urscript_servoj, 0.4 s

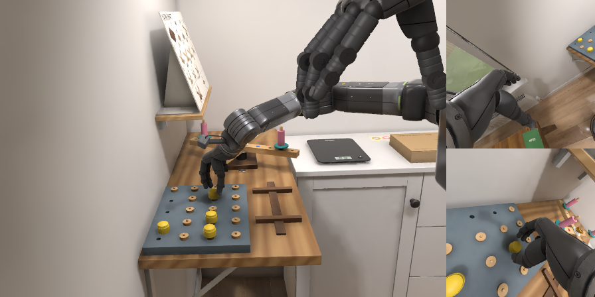R joints 90 39 -92 86 -130 87 -79, 604 -268 62, 5 5 -100, 64 -77 0, 38, tips 15 21 124, 23 74 126, 7 73 126, -10 40 66, -21 39 60. L joints 11 127 32 102 120 -80 30, 366 330 442, 0 0 -100, -100 0 0, 96, tips 15 12 123, 21 -106 124, 4 -106 125, -13 -107 122, -28 -104 102. Torso joints 263. Base. Camera 472 685 526, 10 -93 -34, -100 -8 -5
servoj([1.5649, 0.6814, -1.6042, 1.5006, -2.2697, 1.5253, -1.3781]) # right
rq_move(155) # right
set_thumb([0.015, 0.021, 0.124]) # right
set_index([0.023, 0.074, 0.126]) # right
set_middle([0.007, 0.073, 0.126]) # right
set_ring([-0.010, 0.040, 0.066]) # right
set_little([-0.021, 0.039, 0.060]) # right
servoj([0.1840, 2.2232, 0.5624, 1.7872, 2.1015, -1.4010, 0.5174]) # left
rq_move(0) # left
set_thumb([0.015, 0.012, 0.123]) # left
set_index([0.021, -0.106, 0.124]) # left
set_middle([0.004, -0.106, 0.125]) # left
set_ring([-0.013, -0.107, 0.122]) # left
set_little([-0.028, -0.104, 0.102]) # left
set_torso([0.263])
set_base([0.000, 0.000, 0.0000])

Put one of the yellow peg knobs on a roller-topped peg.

servoj([1.5385, 0.6761, -1.6156, 1.4927, -2.2894, 1.5024, -1.3604]) # right
rq_move(187) # right
set_thumb([0.015, 0.026, 0.124]) # right
set_index([0.023, 0.066, 0.126]) # right
set_middle([0.007, 0.065, 0.126]) # right
set_ring([-0.010, 0.040, 0.065]) # right
set_little([-0.021, 0.040, 0.059]) # right
set_base([0.000, 0.000, 0.0002])
